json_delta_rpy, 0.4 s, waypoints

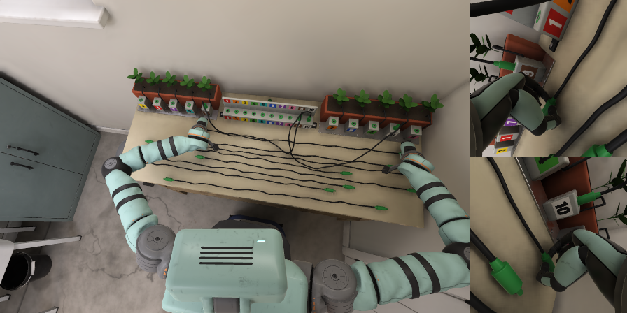R 550 -543 0, 3 -37 -93, 100 -1 3, 3, tips 15 28 90, 15 49 91, 6 36 55. L 545 280 1, 3 37 -93, -100 0 -3, 2, tips 15 -27 90, 15 -48 92, 6 -37 55. Base. Camera 195 -36 940, 25 15 -96, 18 -98 -10

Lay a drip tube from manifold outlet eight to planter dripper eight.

{"right": {"position": {"x": 1.0, "y": 2.1, "z": 13.2}, "rotation": {"roll": 8.8, "pitch": -3.4, "yaw": 2.1}, "grip": 0.00, "thumb": {"thumb_x": 0.7, "thumb_y": 4.7, "thumb_z": -1.3}, "index": {"index_x": 0.9, "index_y": -5.1, "index_z": -2.0}, "middle": {"middle_x": 0.0, "middle_y": 1.0, "middle_z": -2.0}}, "left": {"position": {"x": 0.5, "y": -1.2, "z": 18.0}, "rotation": {"roll": -11.9, "pitch": -4.2, "yaw": -8.2}, "grip": 0.00, "thumb": {"thumb_x": 1.6, "thumb_y": -12.7, "thumb_z": -6.2}, "index": {"index_x": 3.0, "index_y": 12.4, "index_z": -7.5}, "middle": {"middle_x": 0.0, "middle_y": 0.0, "middle_z": -1.6}}}
